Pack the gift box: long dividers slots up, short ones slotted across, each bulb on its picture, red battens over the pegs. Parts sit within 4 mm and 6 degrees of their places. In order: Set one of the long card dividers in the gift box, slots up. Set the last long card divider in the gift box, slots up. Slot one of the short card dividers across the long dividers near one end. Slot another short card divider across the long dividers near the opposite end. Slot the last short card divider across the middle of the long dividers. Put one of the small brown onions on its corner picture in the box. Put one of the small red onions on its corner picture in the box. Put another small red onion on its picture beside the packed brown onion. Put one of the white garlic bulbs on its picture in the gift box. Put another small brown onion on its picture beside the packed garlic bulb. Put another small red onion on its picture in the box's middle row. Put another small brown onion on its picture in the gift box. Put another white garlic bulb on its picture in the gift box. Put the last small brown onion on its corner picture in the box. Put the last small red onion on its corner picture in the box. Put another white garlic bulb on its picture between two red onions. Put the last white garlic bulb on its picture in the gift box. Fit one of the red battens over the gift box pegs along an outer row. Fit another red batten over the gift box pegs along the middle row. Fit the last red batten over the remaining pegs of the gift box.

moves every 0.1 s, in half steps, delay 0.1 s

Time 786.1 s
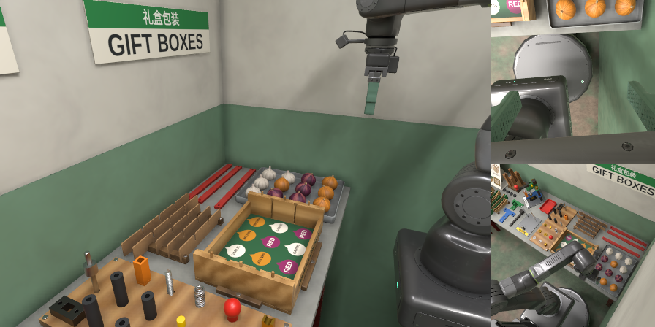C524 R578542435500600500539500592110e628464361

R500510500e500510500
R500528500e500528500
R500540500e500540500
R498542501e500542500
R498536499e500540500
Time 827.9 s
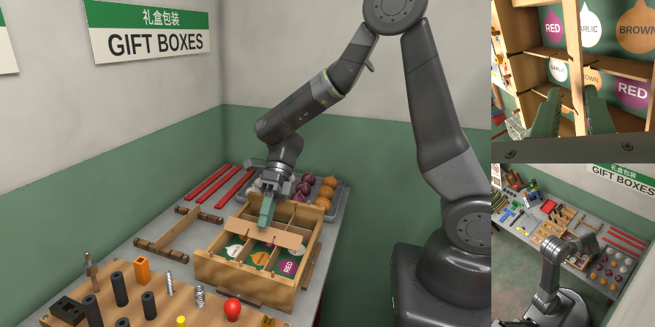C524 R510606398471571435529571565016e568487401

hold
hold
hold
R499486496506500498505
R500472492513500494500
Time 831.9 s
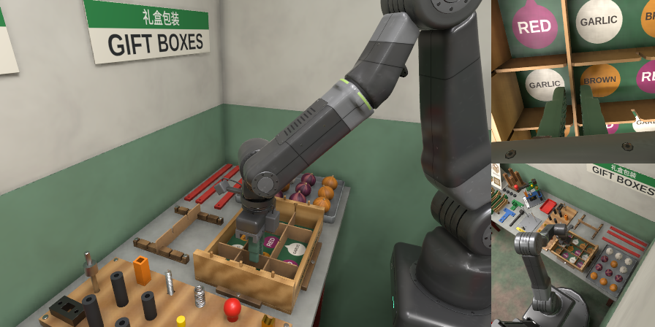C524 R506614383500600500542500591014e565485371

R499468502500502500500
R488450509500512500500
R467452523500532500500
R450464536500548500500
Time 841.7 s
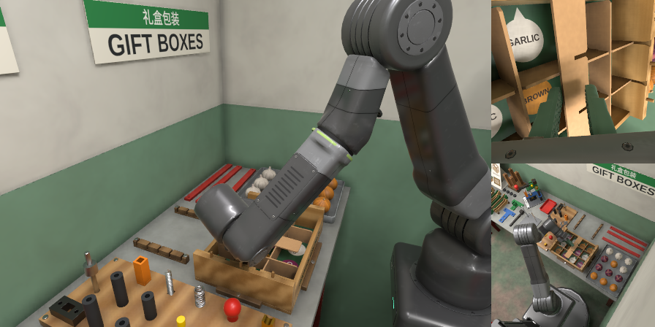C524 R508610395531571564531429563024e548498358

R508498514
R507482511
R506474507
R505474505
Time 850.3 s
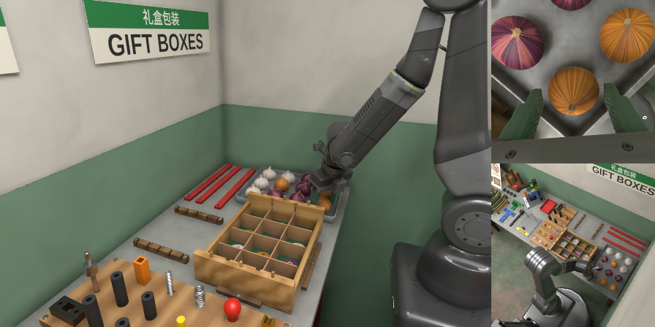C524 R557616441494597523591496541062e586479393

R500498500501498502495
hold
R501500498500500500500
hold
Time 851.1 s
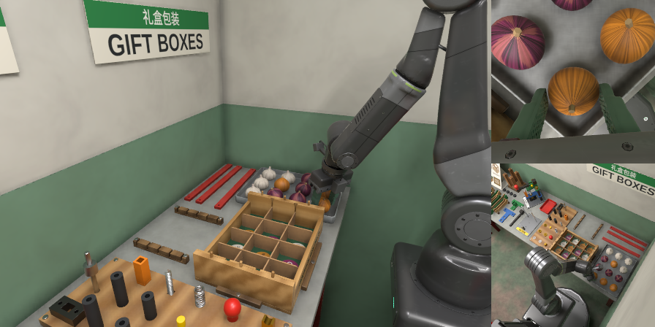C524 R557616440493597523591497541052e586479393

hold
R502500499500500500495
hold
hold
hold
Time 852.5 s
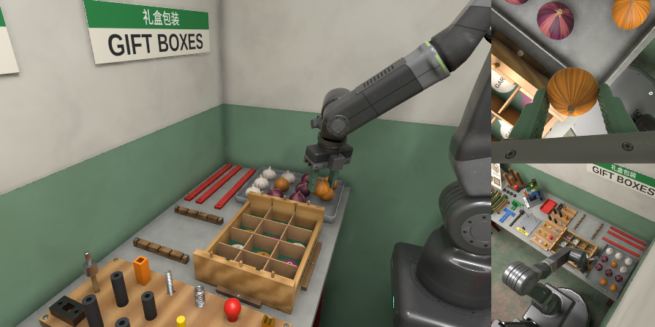C524 R549595427496599516595499532050e605474379

R441488392477520498500
R441496390477522498500
R441504390477522498500
R441510390477522500500
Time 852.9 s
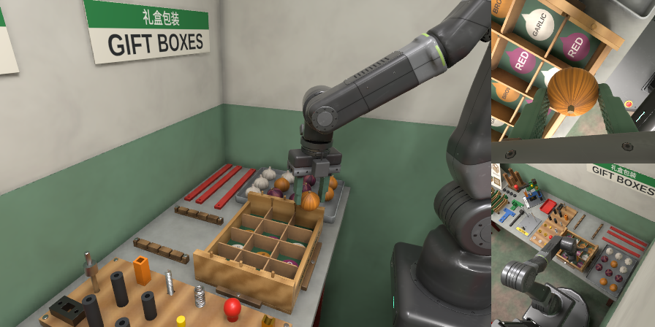C524 R537592403499600500599501517050e604474377

R440514392479522499500
R441518392479522498500
R443526395477522498500
R447532405479520499500
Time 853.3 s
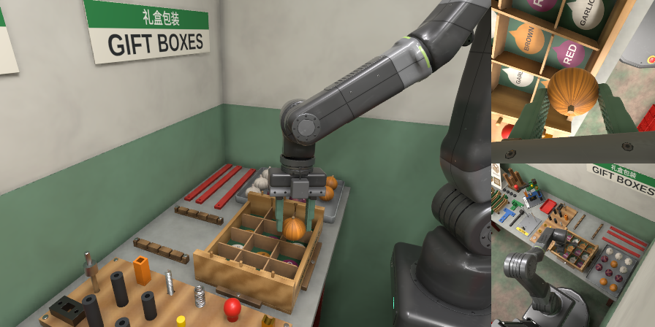C524 R524596379499599485600501500050e594475375

R464536435485514500500
R480536466492508500500
R492522488
hold
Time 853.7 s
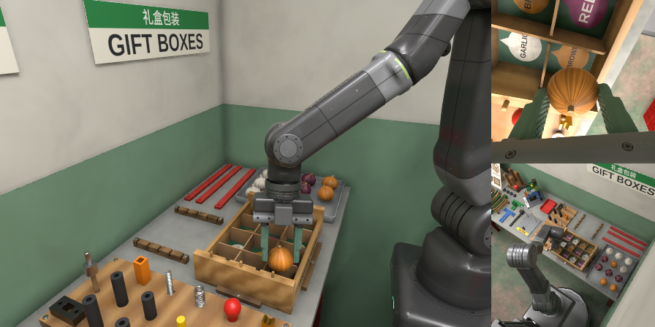C524 R516603367498597476600500491050e582478372

R502500501
hold
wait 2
R502512501
R502524501500502500500
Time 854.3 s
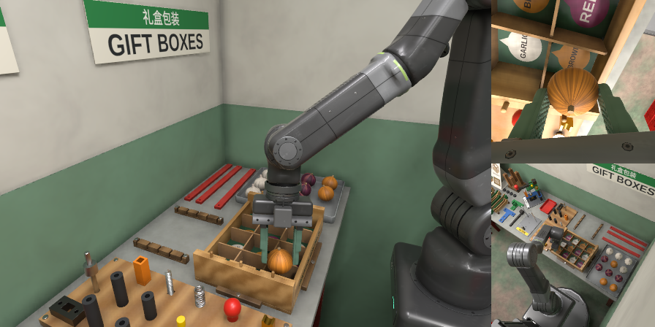C524 R516603367497597476600500491050e581479372

R501528502
R502526501500500500510
R502516499500500500506
hold
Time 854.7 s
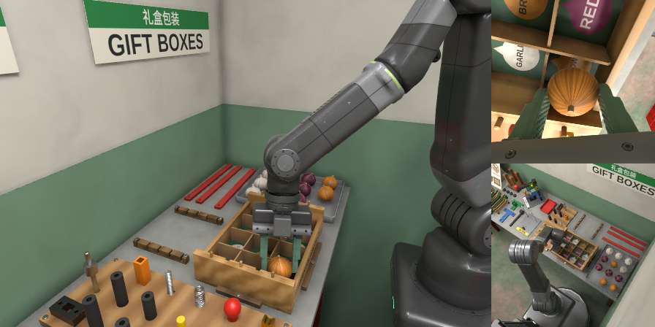C524 R517609367498597476600500491050e577480371

hold
hold
hold
hold
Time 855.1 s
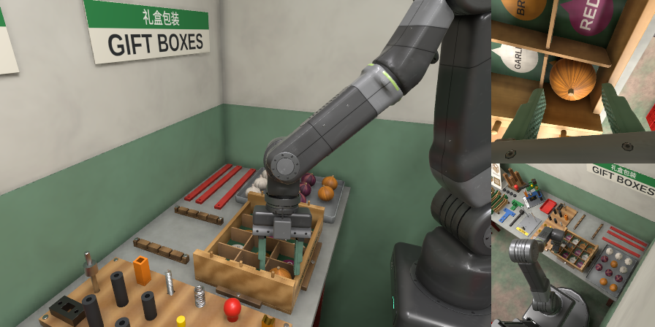C524 R517610367498597476600500490056e576480371

hold
R502474501501500502506
R504450505
R509448526498502501500
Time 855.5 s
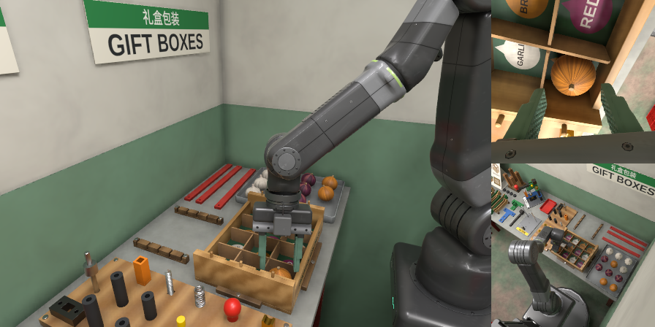C524 R517606367497597476600501491056e578480372

R517460554496504499500
R525470584492508500500
R530478604492510500500
R532486611492508500500
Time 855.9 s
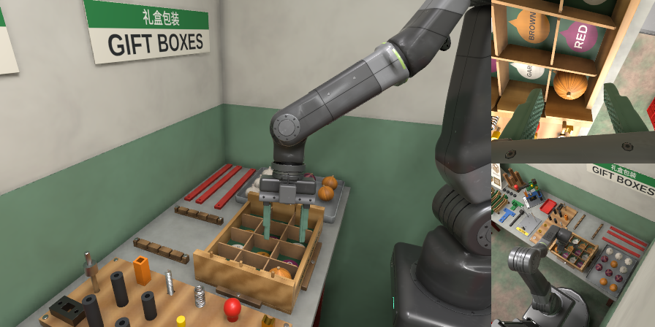C524 R521598381495596472599501486062e587477376

R532494611492508500500
R533498613492510500500
R532502611492510500500
R532506611492510500500
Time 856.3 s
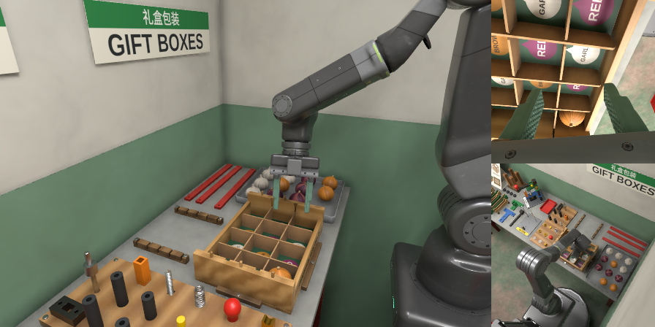C524 R528596406492594466598500479062e588477385

R533510613492510500500
R533512613492508500500
R532516611492508500500
R531524608492510500500
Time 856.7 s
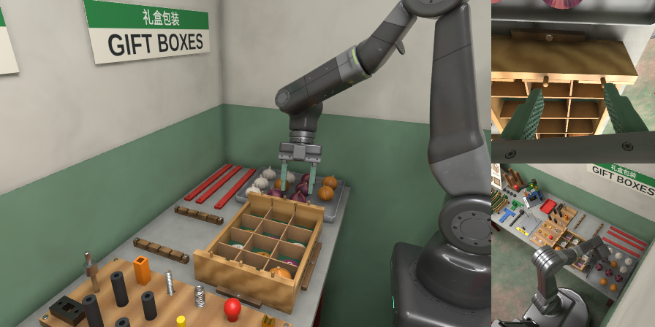C524 R535598431489591460596499472062e584480399

R530532602494510500500
R521540577496506499500
R513540548498504501500
R508526521500502500500
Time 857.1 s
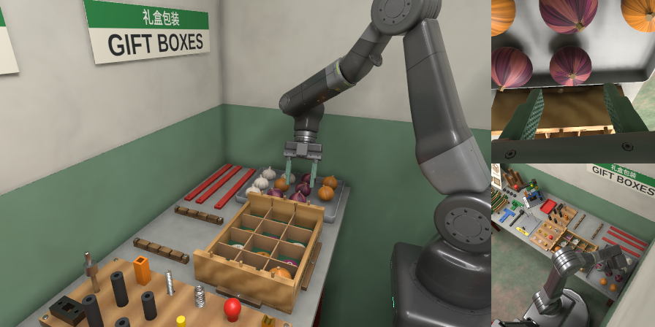C524 R541606451486588455594498467062e579488416

hold
hold
hold
hold
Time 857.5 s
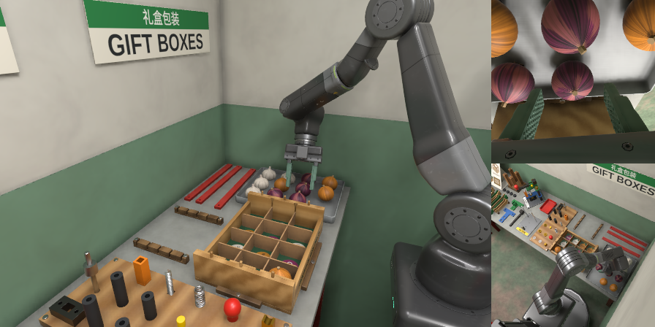C524 R541608452486588455594498466062e578490419

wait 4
R497514488
R495530481
R494536479
R495532481
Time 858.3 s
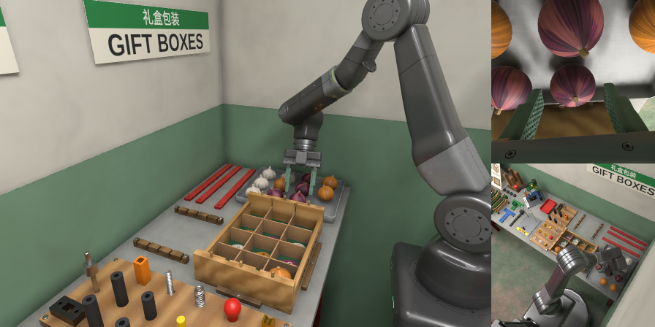C524 R540613450486588455594498466062e577491420

R497518488
hold
hold
R501498498500500500495
hold
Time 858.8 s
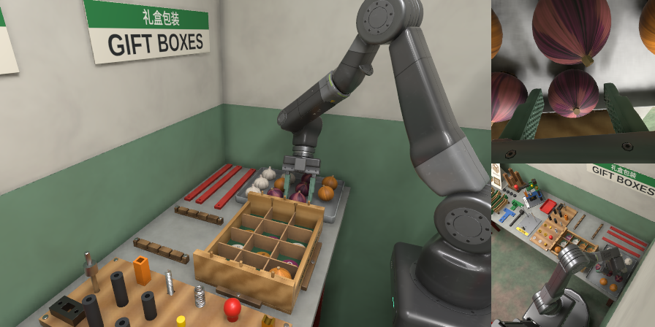C524 R540616448486588455594498466062e574492421

hold
hold
hold
R501498498500500500495
hold
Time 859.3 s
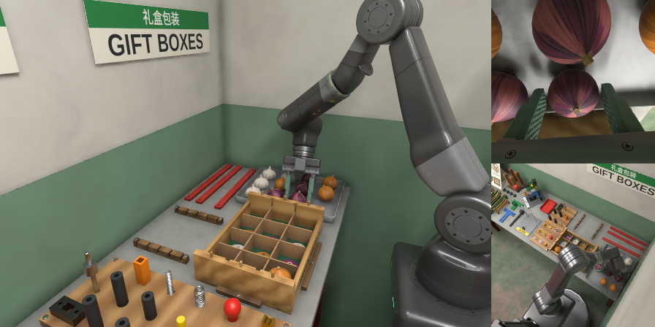C524 R540616448486588455594498466052e574492421

R501498498500500500495
hold
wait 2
R501500498501500502495
hold
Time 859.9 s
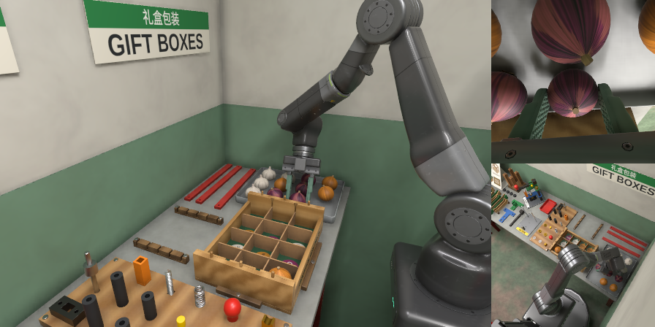C524 R540616448486588455594497466050e574492421

R501500498500500500500
hold
R501494498
R501472498
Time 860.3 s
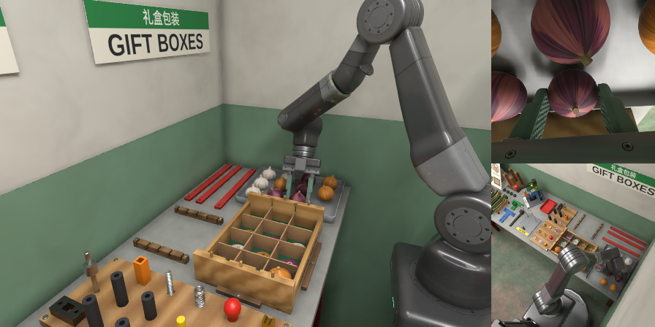C524 R540616448486588455594498466050e575492421

R499446498
R494428491502500499500
R486422479504500499500
R467430455510500497500
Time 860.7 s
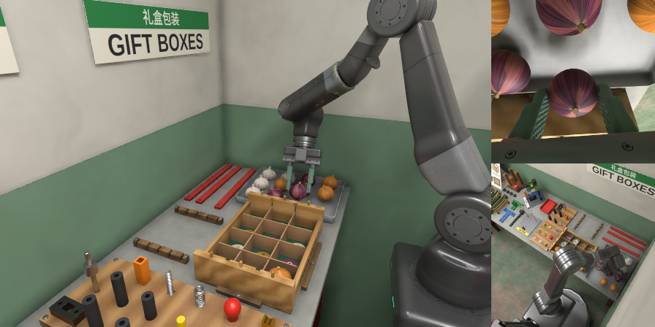C524 R539606447486589456594498466050e579488415

R448444431514500496500
R435462414515500496500
R430476409517500495500
R427488408517500495500
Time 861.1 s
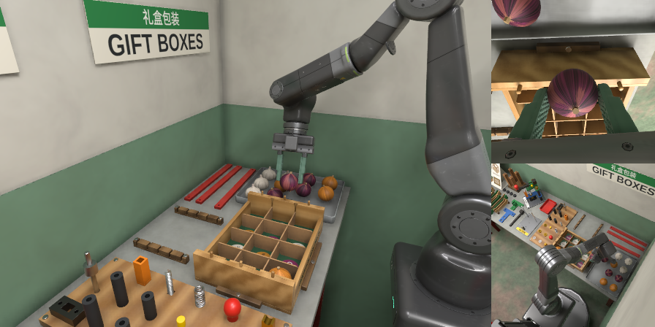C524 R529594434489593465594498466050e582481399

R427496408517500495500
R427502408517500495500
R427508406518500497500
R427514408518500497500
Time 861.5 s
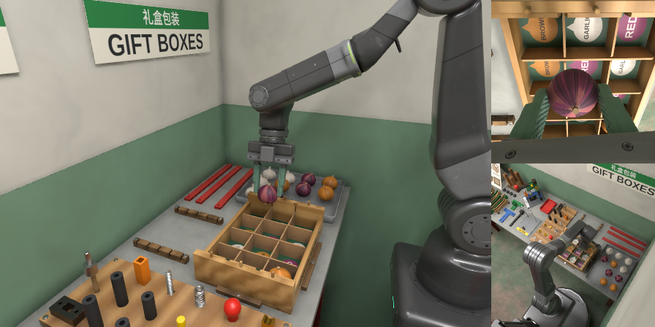C524 R512593414494597478594499466050e579480387

R430516409517500495500
R428522410517500495500
R431526413517500495500
R446530430514500496500
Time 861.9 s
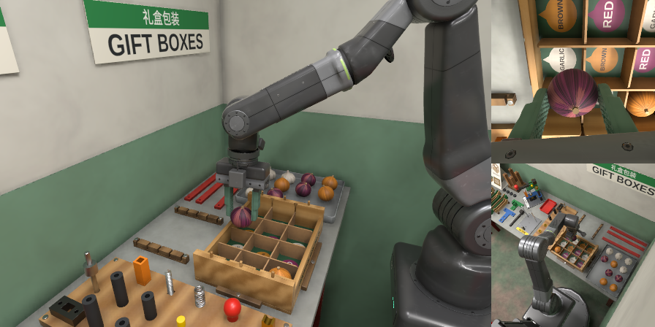C524 R495597393498600492594500466050e569483378

R464532452510500499500
R484520478
R496504495
hold
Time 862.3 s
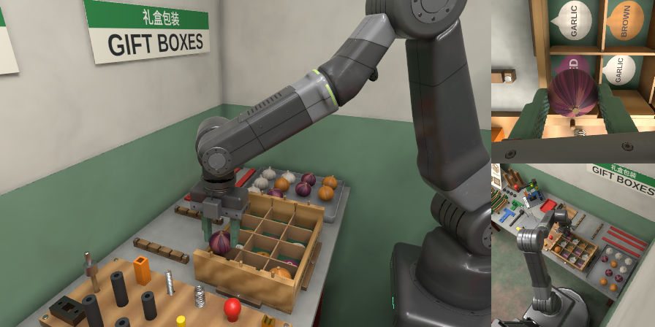C524 R486603382499600501594501466050e560488371

hold
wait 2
R504498501
R505498503
hold
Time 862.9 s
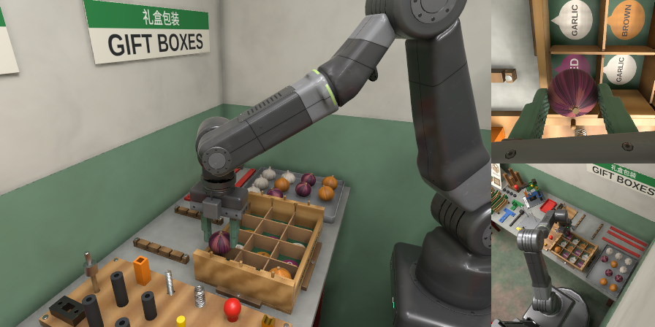C524 R486603382499600500594501466050e560488371

hold
hold
R502512499
R502528499
R502534499
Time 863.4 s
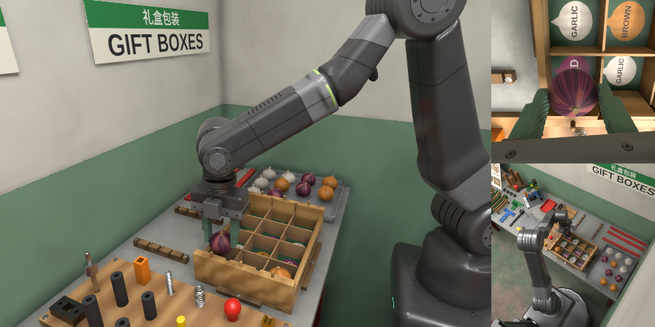C524 R487604382499600500594501466050e559488371

R502528501500502500510
R502516501500502500506
R502504501500500500500
hold
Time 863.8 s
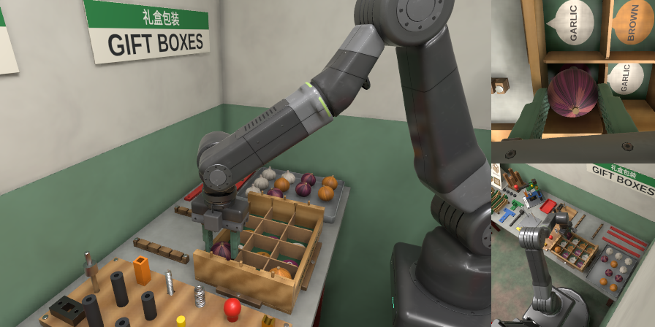C524 R486611382500600500594500465050e556491371

R502498499
hold
hold
hold
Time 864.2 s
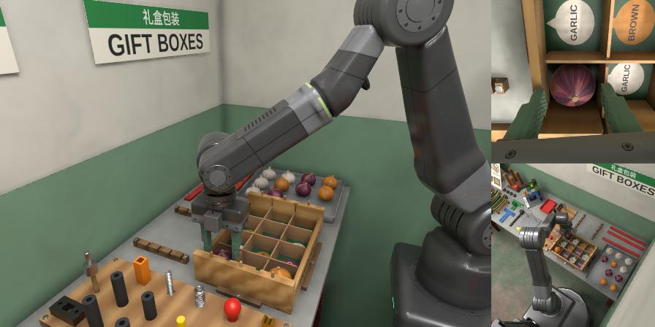C524 R486611382500600500594500465056e556491371

hold
hold
hold
hold
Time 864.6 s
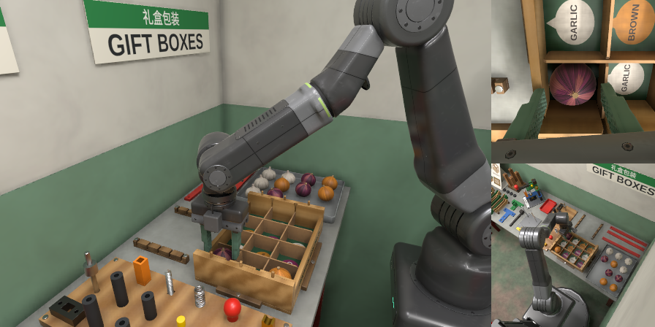C524 R486611382500600500594500465056e556491371

hold
hold
hold
hold
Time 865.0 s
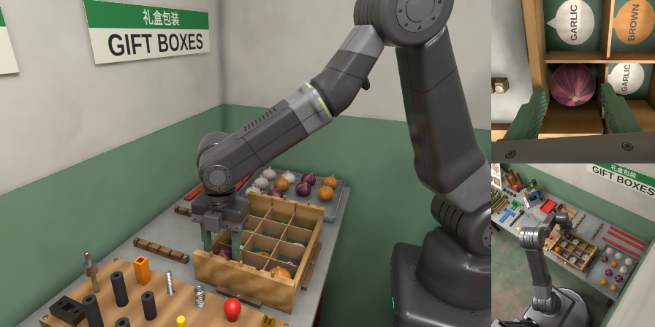C524 R486611382500600500594500465056e556491371

hold
hold
hold
R508478514502502499506
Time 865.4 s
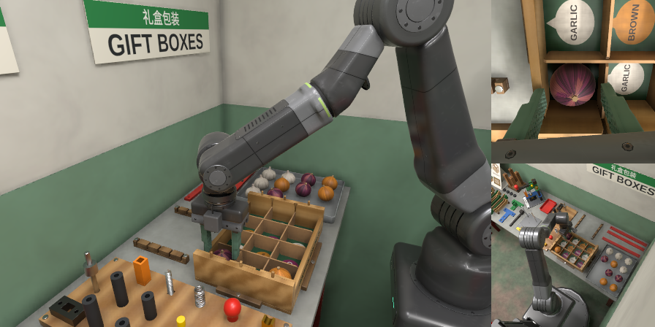C524 R486611382500600500594500465056e556491371

R517458533505506496500
R533454570510514491500
R547464603513520486500
R553476618516524483500
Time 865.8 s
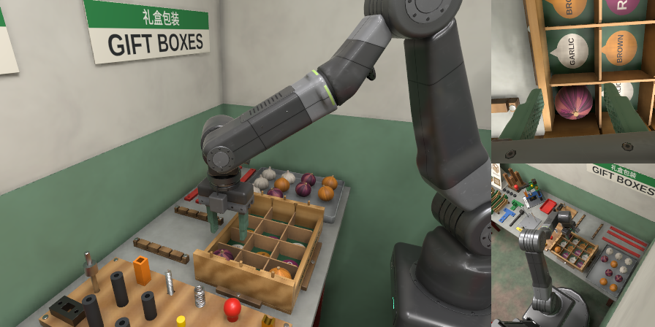C524 R491603393505600505591498458062e560488373

R556484622518526483500
R558490621518526483500
R560494622518524483500
R558500623518524483500
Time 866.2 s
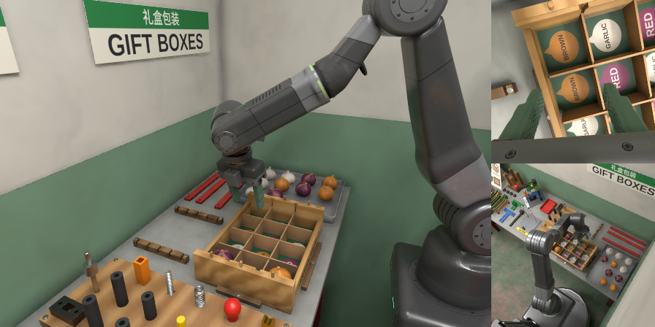C524 R504600420519597515581493441062e561488382

R558506621518526483500
R557514617518524483500
R552524608516522483500
R535534575511516489500
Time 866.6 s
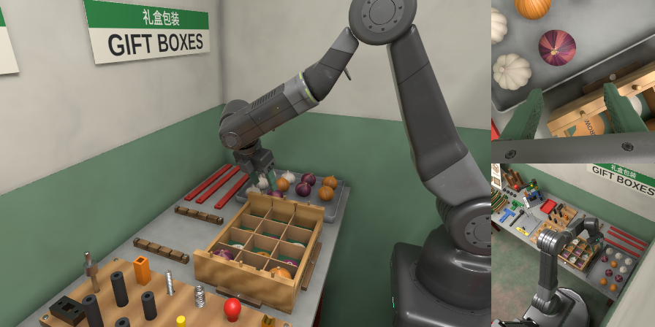C524 R516602446535591522567491426062e558491393

R519538540507508494500
R510524514
hold
R502500499
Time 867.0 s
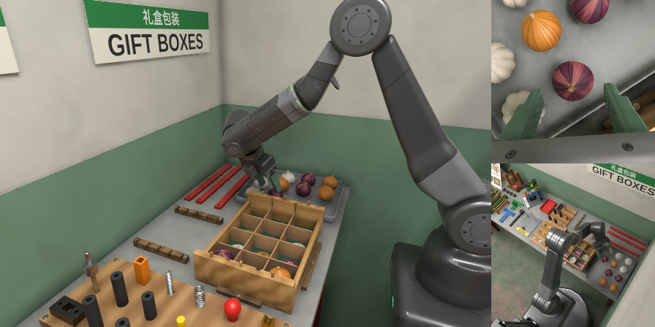C524 R520608454540589523562492422062e553496400

hold
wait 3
R499500498
hold
R501498498
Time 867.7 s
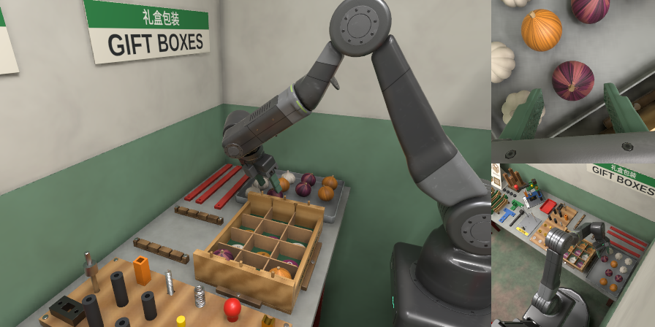C524 R519608454540589523563492422062e553496400

hold
hold
R509516504
R517532508502500499500
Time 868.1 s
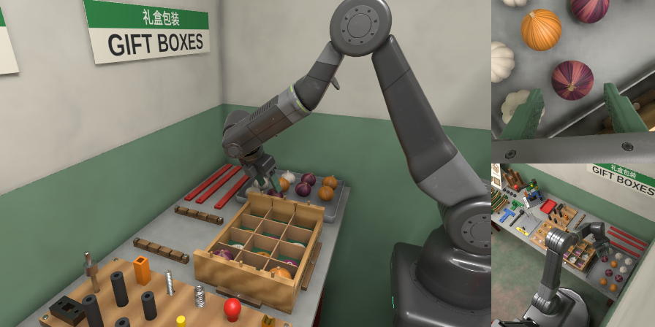C524 R520608454540589523563492422062e553496400

R517536510
R517530508500500500500
R511518503
hold
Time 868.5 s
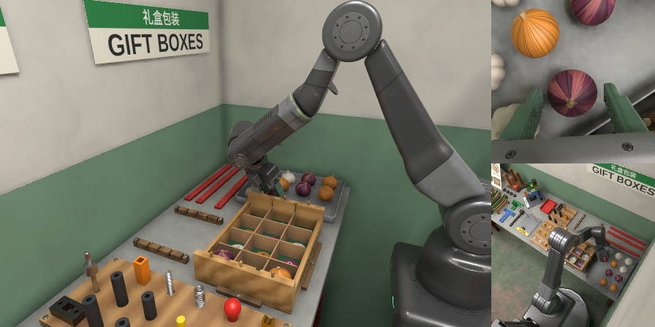C524 R523616456541588523562492422062e551498403

hold
R502498499500500500495
hold
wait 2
R500498500500500500495
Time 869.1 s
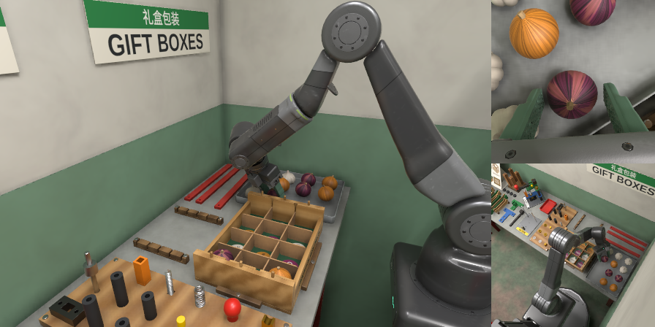C524 R523616456541588523562492422057e551499403

hold
R502500499500500500495
hold
R502500499500500500495
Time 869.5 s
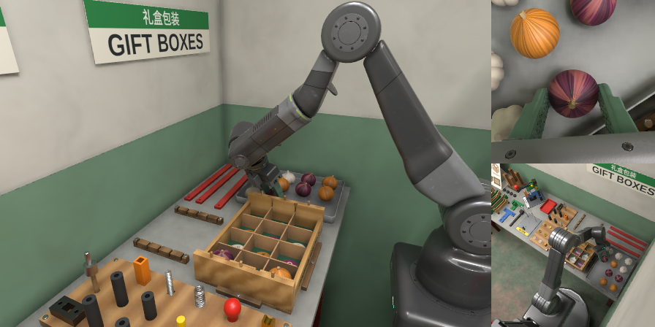C524 R523616456541588523562492422050e550499403

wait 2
R502474499
R501446498
R502426485499500502500
R501422466497500505500
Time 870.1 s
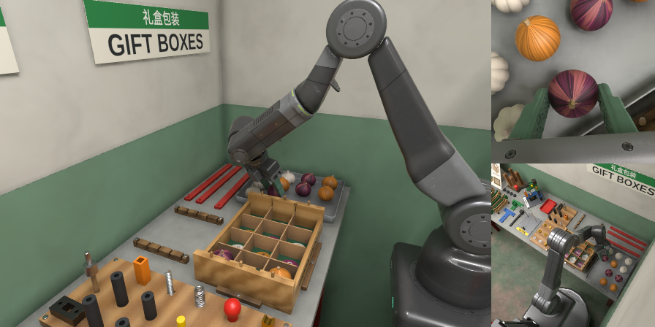C524 R523611456541588523562492422050e553496402

R501430435494498510500
R502444408492496515500
R504460391488496518500
R503476383486498518500
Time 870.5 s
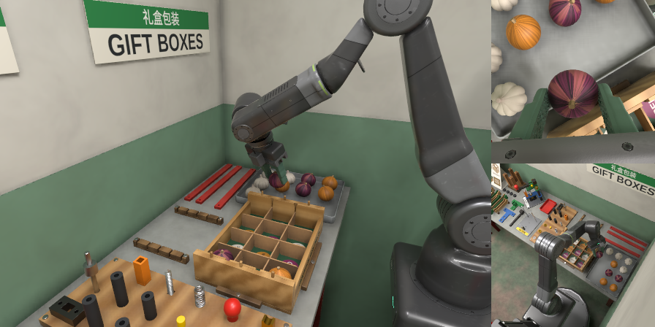C524 R523596443534592520564493424050e566486392

R502490379486496518500
R502498377487496520500
R504506377487496520500
R504514379484496519500
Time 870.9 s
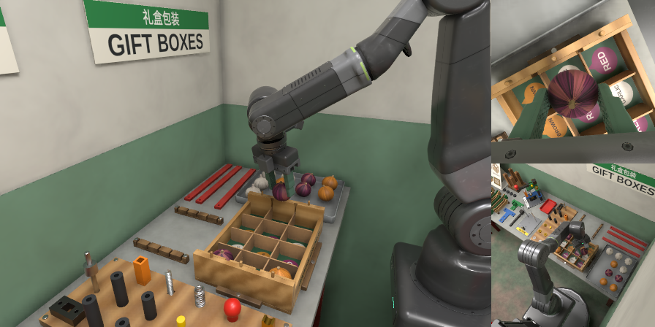C524 R523593416519597513567496426050e580479381

R503524381484496519500
R501532388486498518500
R501538413490498515500
R501538444492498510500
